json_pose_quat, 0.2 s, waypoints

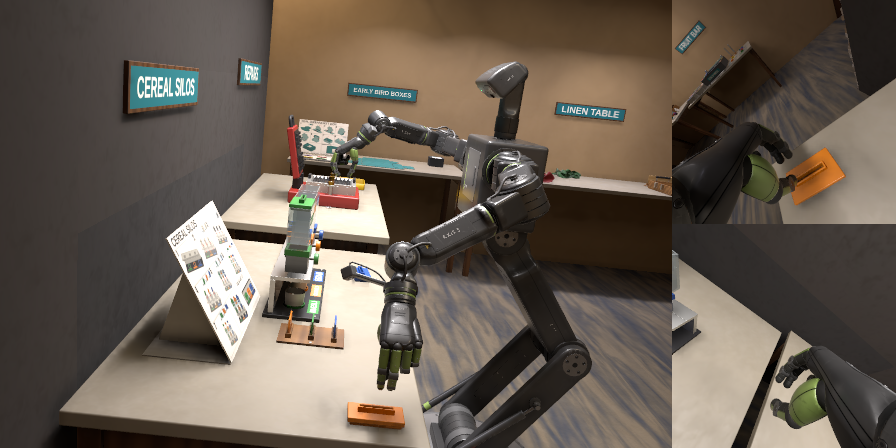R 459 -403 297, 0 0 -100, 100 -6 0, 22, tips 15 28 124, 24 65 125, 6 66 125, -10 40 66, -22 39 60. L 349 735 89, 0 1 -100, 0 -100 -1, 22, tips 15 -28 124, 24 -65 125, 6 -66 125, -10 -40 66, -21 -39 59. Base. Camera 469 1769 605, 0 -97 -22, -99 -2 10
{"right": {"position": [0.459, -0.403, 0.297], "rotation": [0.001, -0.726, -0.687, -0.001], "gripper": 0.022, "thumb": [0.015, 0.028, 0.124], "index": [0.024, 0.065, 0.125], "middle": [0.006, 0.066, 0.125], "ring": [-0.010, 0.040, 0.066], "little": [-0.022, 0.039, 0.060]}, "left": {"position": [0.349, 0.735, 0.089], "rotation": [0.006, -1.000, 0.002, 0.001], "gripper": 0.022, "thumb": [0.015, -0.028, 0.124], "index": [0.024, -0.065, 0.125], "middle": [0.006, -0.066, 0.125], "ring": [-0.010, -0.040, 0.066], "little": [-0.021, -0.039, 0.059]}, "base": [0.000, 0.000, 0.000]}

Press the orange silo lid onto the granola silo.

{"right": {"position": [0.465, -0.399, 0.295], "rotation": [0.001, -0.726, -0.687, 0.003], "index": [0.024, 0.066, 0.126]}, "left": {"position": [0.353, 0.738, 0.084], "rotation": [0.004, -1.000, 0.002, 0.004], "gripper": 0.023, "index": [0.024, -0.066, 0.125], "ring": [-0.010, -0.040, 0.065]}, "base": [-0.004, -0.003, 0.000]}
